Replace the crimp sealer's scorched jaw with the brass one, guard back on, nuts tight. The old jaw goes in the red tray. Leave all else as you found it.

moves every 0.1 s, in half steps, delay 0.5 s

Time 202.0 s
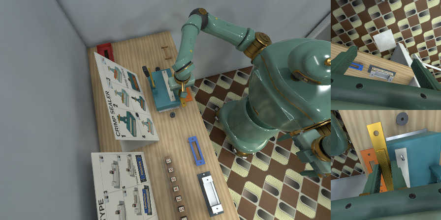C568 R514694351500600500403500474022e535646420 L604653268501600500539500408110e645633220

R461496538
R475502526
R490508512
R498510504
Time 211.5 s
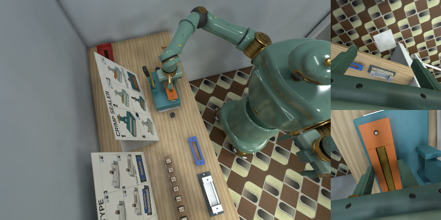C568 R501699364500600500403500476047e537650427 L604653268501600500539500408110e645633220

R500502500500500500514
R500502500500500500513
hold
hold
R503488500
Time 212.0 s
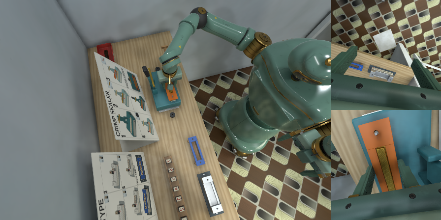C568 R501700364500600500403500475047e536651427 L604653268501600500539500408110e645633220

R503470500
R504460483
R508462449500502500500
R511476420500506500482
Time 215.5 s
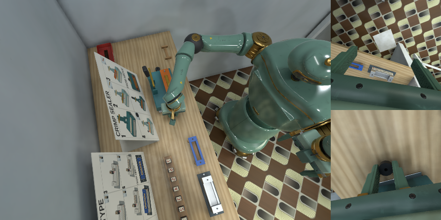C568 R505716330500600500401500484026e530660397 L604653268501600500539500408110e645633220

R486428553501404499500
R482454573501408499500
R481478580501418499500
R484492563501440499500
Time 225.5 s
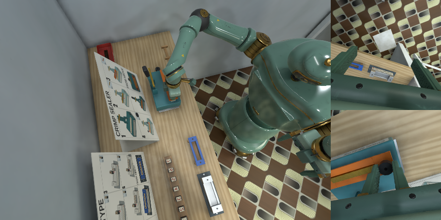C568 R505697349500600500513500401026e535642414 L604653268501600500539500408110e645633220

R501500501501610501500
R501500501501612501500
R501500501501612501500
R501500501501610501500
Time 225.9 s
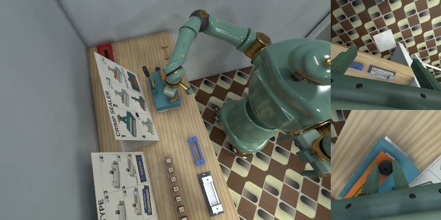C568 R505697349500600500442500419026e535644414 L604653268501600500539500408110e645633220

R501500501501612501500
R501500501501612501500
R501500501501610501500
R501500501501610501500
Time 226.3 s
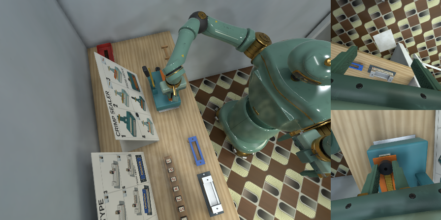C568 R505697349500600500401500489026e534646415 L604653268501600500539500408110e645633220

R501498501501612501500
R501498501501612501500e494520497
R501498501501610501500
R501498501501612501500
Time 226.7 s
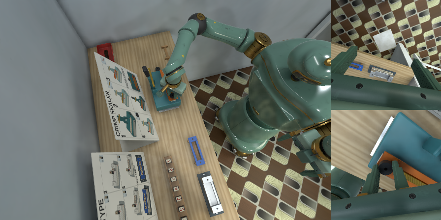C568 R505697349500600499426501567026e533649415 L604653268501600500539500408110e645633220

R501498501501612501500
R501498501501612501500
R501498501501612501500
R501498501500612500500
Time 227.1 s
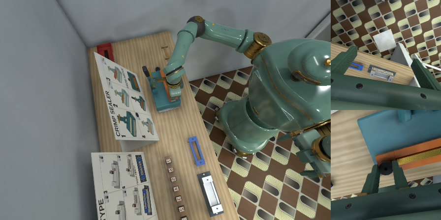C568 R505697349500600499491501600026e533652415 L604654268501600500539500408110e645633220

R501498501500610500500
R501498501500610500500
R501498501500612500500
R501498501500612500500
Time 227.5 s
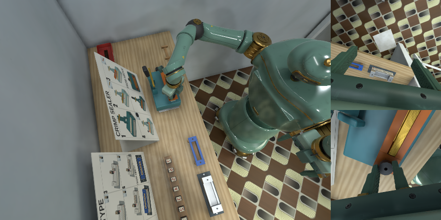C568 R505697349500600500576500565026e532657414 L604653268501600500539500408110e645633220

R501498501500604500500
R501498501500564500500
R501498501500522500500
hold
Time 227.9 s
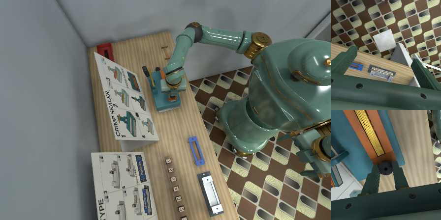C568 R505697349500600500599500486026e531661414 L604653268501600500539500408110e645633220

hold
R501498501500500500516
hold
hold
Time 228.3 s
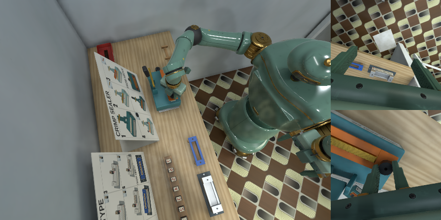C568 R505697349500600500580500441026e531663413 L604653268501600500539500408110e645633220

hold
R500500500500492500500
R500498500500452500500
R501498501500410500500
R501498501500392500500
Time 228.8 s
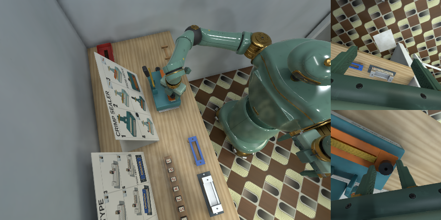C568 R505697349500600500580500440042e531663413 L604653268501600500539500408110e645633220

R503498500500390500500
R503500500500388500500
R501498501500388500500
R500498500500390500500
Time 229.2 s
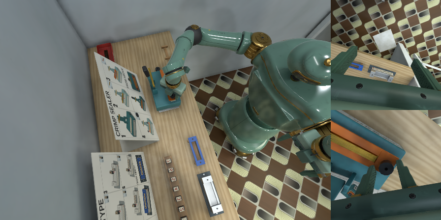C568 R505697349500600500593500462042e531661413 L604653268501600500539500408110e645633220

R500498500500390500500
R501498501500388500500
R501498501500390500500
R501500501500390500500
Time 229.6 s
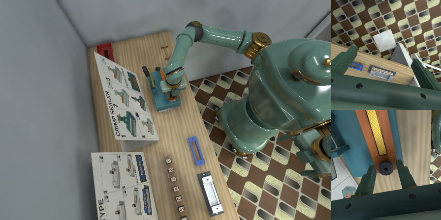C568 R505697349500600500590500544042e532657414 L604653268501600500539500408110e645633220

R500498500500388500500
R500498500500388500500
R501498501500390500500
R503500500500390500500
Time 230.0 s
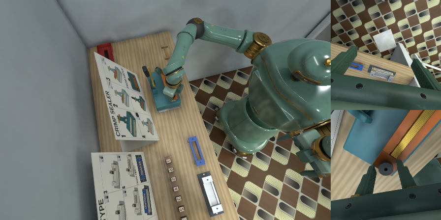C568 R505697349500600500527500596042e533653415 L604653268501600500539500408110e645633220

R501498499499388499500
R501498501501390499500
R501498501500390500500
R503498500499388499500
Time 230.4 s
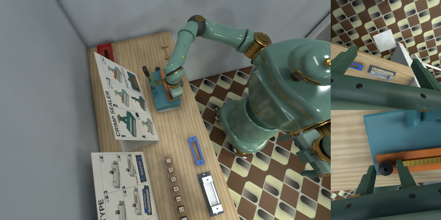C568 R505697349500600500446500584042e533649415 L604653268501600500539500408110e645633220

R501498501500388500500
R500498500500390500500
R500498500500390500500
R501498501501388499500
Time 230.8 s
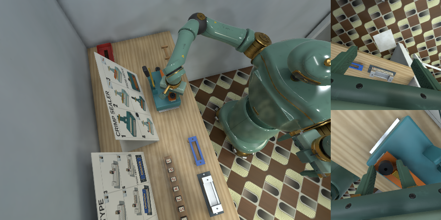C568 R505697349500600500401500515042e534647415 L604653268501600500539500408110e645633220

R501498501501388499500
R501500501499390499500
R500500500499398499500
R500498500500436500500
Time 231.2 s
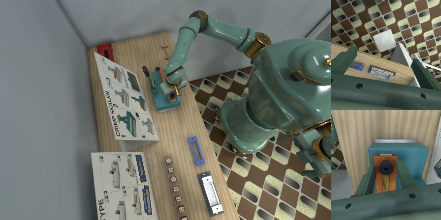C568 R505697349500600500423500436042e535644415 L604653268501600500539500408110e645633220

R501498501500476500500
R501498501
hold
R503498500501502501460
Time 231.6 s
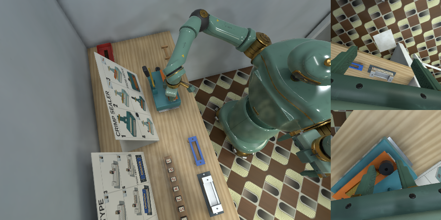C568 R505697349500600500496500400042e535643414 L604653268501600500539500408110e645633220

R503498500501502501460
R501498501500500500474
hold
R501498501500508500500
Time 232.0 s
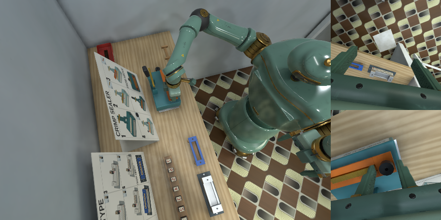C568 R505697349500600500516499401042e535642414 L604653268501600500539500408110e645633220

R501498501500548500500
R501498501500590500500
R501498501500608500500
R501498501500610500500
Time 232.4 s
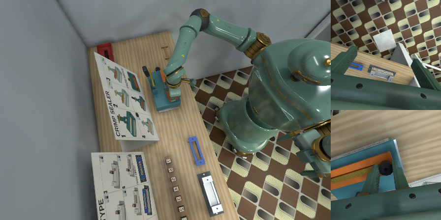C568 R505697349500600500515500401026e535642414 L604653268501600500539500408110e645633220

R501498501500612500500
R501498501500612500500
R501498501501612501500
R501498501501610501500
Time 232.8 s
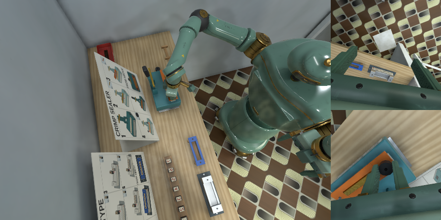C568 R505697349500600500470500405026e535643414 L604653268501600500539500408110e645633220

R501498501501610501500
R501498501501612501500
R501498501501612501500
R501498501501612501500
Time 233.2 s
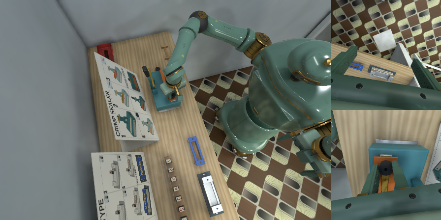C568 R505697349500600500405500469026e534646415 L604653268501600500539500408110e645633220

R501498501501610501500
R501498501501612501500
R501498501501612501500e494522497
R500498500501610501500
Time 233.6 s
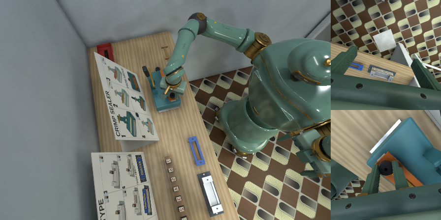C568 R505697349500600500414500551026e534648415 L604653268501600500539500408110e645633220

R500498500501610501500
R500498500501612501500
R501498499501612501500
R501498499501610501500
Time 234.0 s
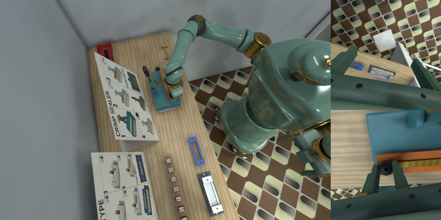C568 R505697349500600500481500598026e533652415 L604653268501600500539500408110e645633220

R501498499501610501500
R501498499501610501500
R501498499500610500500
R501498499500612500500
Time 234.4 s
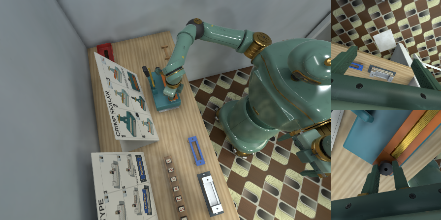C568 R505697349500600500561500579026e532656414 L604653268501600500539500408110e645633220

R501498499499612501500
R500498497500602503500
R500498497501562501500
R500498497499522501500
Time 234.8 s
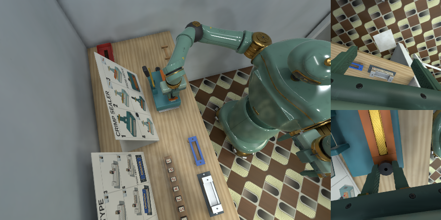C568 R505697349500600500598500518026e531659414 L604653268501600500539500408110e645633220

hold
hold
R499498499499498501516
hold
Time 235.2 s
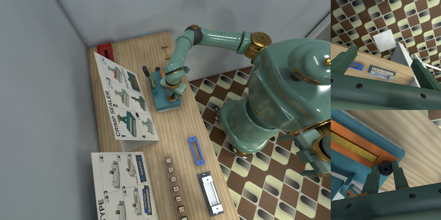C568 R505697349501600500581500442026e531663413 L604653269501600500539500408110e645633220

R501498499
hold
R501500501500492500500
R501500501500454500500
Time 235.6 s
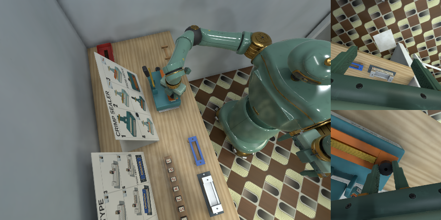C568 R505697349500600500580500440040e531663413 L604653268501600500539500408110e645633220

R501498501500410500500
R501498501501392501500
R503498500500388500500
R501498499501388499500
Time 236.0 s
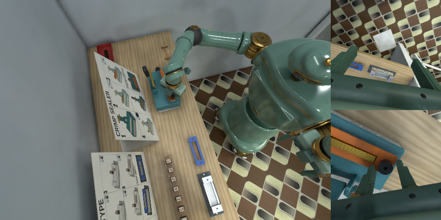C568 R505697348500600500582500442042e531663413 L604653268501600500539500408110e645633220

R500498500500390500500
R500498500500390500500
R501498501500388500500
R501498501500388500500
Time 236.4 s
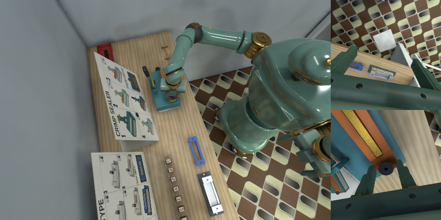C568 R505697349500600500599500514042e531659414 L604653268501600500539500408110e645633220

R501500501500390500500
R501498501500390500500
R503498500500390500500
R501498499500388500500
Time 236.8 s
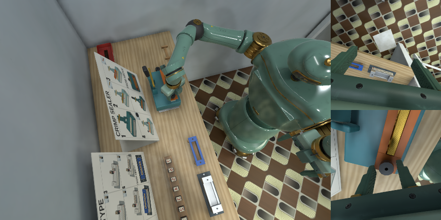C568 R505697349500600500564500577042e532656414 L604653268501600500539500408110e645633220

R500498500500388500500
R501498501499390499500
R501498501500390497500
R500498500500390500500
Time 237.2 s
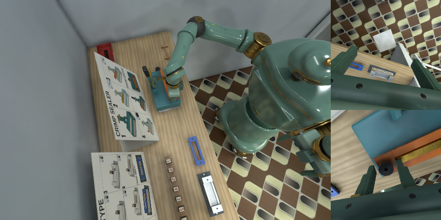C568 R505697349500600500475500597042e533651415 L604653268501600500539500408110e645633220

R500500500500388500500
R501498501500388500500
R501498501500388500500
R503498500500388500500
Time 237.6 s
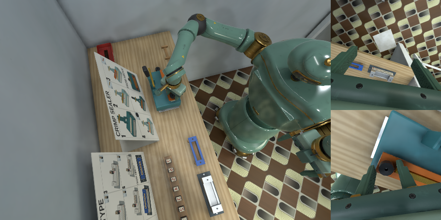C568 R505697349500600500411500546042e534648414 L604653268501600500539500408110e645633220

R501498501500388500500
R501498501500390497500
R500498500500390497500
R500500500500390500500
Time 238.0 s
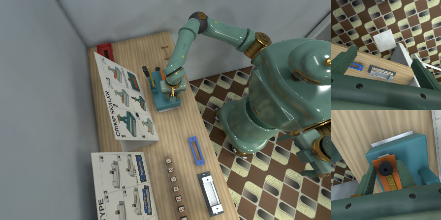C568 R505697348500600500407500463042e534645414 L604653268501600500539500408110e645633220

R501500501500396500500
R501498501500436500500
R501498501500478500500
hold
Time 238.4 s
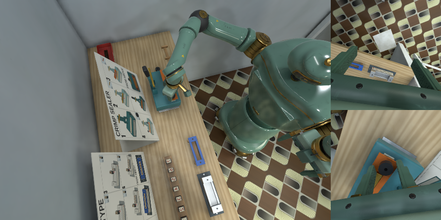C568 R505697348501600500466500406042e535643414 L604653268501600500539500408110e645633220

hold
R501498499500500500460
R501498499500500500460
R501498501500500500467
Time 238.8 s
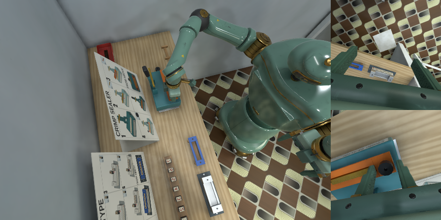C568 R505697349500600500515500401042e535642414 L604653268501600500539500408110e645633220

hold
R500498500500508500500
R501498499500548500500
R501498499500590500500
R500498500500608500500
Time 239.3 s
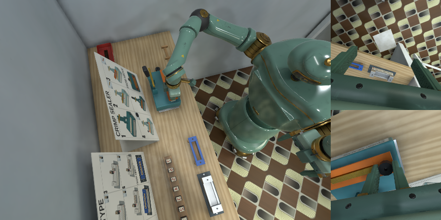C568 R505697349500600500515500401026e535642414 L604653268501600500539500408110e645633220

R500498500501610501500
R500498500501610501500
R501498499501612501500
R501498499501612501500
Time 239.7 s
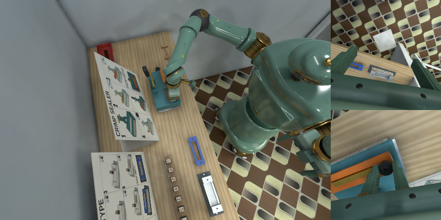C568 R505697349500600500490500400026e535643414 L604653268501600500539500408110e645633220

R501498499501612501500
R500498500501612501500
R500498500501610501500
R501498499501610501500
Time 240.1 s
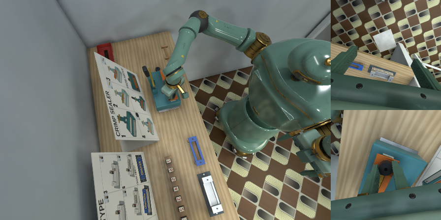C568 R505697349501600500420500441026e534645414 L604653268501600500539500408110e645633220

R501498499501612501500
R501498499501612501500
R501498499501612501500
R500498500501610501500
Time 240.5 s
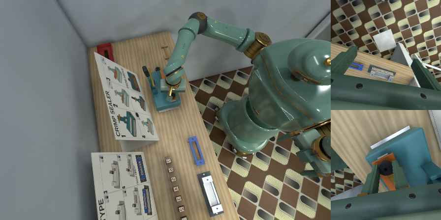C568 R505697349501600500402501521026e534648415 L604653268501600500539500408110e645633220

R500498500501610501500
R500498500501610501500
R501498499501612501500e495522494
R501498499501612501500
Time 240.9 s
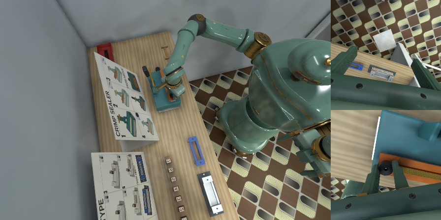C568 R505697349501600499451501587026e533650415 L604653268501600500539500408110e645633220

R501498499501612501500
R501498499501612501500
R501498499501610501500
R501498499500610500500
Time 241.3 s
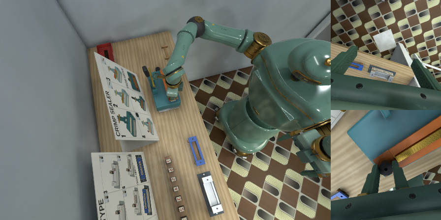C568 R505698349500600499532501595026e532654415 L604653268501600500539500408110e645633220

R501498499500612500500
R501498499500610500500
R501498499500604500500
R501498499500566500500
